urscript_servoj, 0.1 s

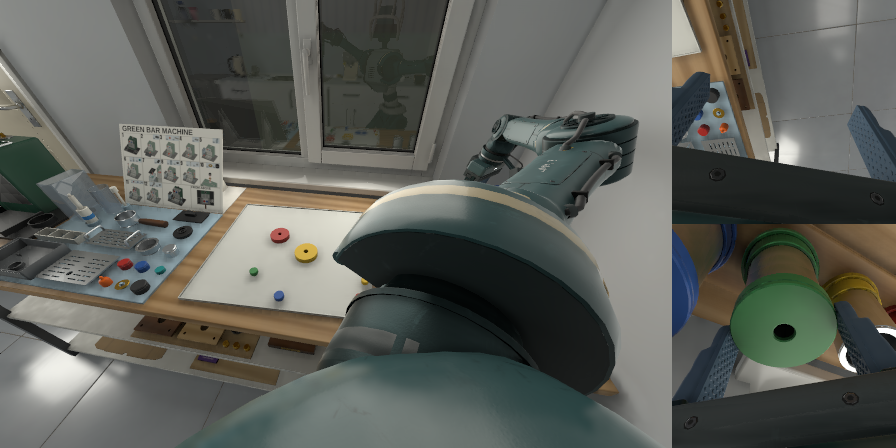R joints 72 119 -99 48 119 -72 -47, 12 -813 134, 13 -8 -99, 48 88 -1, 76. L joints 121 13 -99 73 -60 97 -121, 480 34 352, 0 0 -100, 0 100 0, 110. Torso joints 320. Base. Head -60 40. Camera 72 -70 518, 38 -66 -64, -87 -50 0
servoj([1.2644, 2.0717, -1.7308, 0.8291, 2.0833, -1.2593, -0.8273]) # right
rq_move(78) # right
servoj([2.1160, 0.2210, -1.7307, 1.2682, -1.0538, 1.6984, -2.1040]) # left
rq_move(0) # left
set_torso([0.320])
set_base([0.000, 0.000, 0.0000])
set_head([-1.0459, 0.6990])

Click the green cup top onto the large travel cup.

servoj([1.2760, 2.0554, -1.7526, 0.8116, 2.0846, -1.2570, -0.8338]) # right
rq_move(103) # right
servoj([2.1172, 0.2116, -1.7304, 1.2584, -1.0528, 1.7027, -2.1040]) # left
set_torso([0.319])
set_base([0.000, 0.000, -0.0001])
